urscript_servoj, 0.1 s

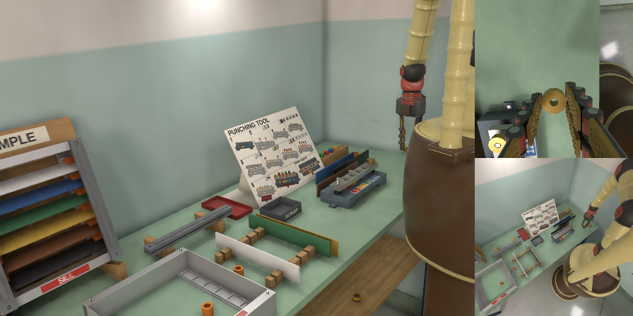R joints 27 21 45 94 -1 20 -135, 460 -221 957, -1 0 -100, -95 -32 1, 30. Torso joints 416. Base. Camera -640 997 1483, 86 -40 -33, -44 -89 -7
servoj([0.4738, 0.3597, 0.7910, 1.6400, -0.0096, 0.3519, -2.3616])
rq_move(197)
set_torso([0.416])
set_base([0.000, 0.000, 0.0000])

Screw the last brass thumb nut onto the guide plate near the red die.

servoj([0.3772, 0.3152, 0.8166, 1.6988, 0.0177, 0.3103, -2.4741])
rq_move(255)
set_base([0.000, 0.000, -0.0002])
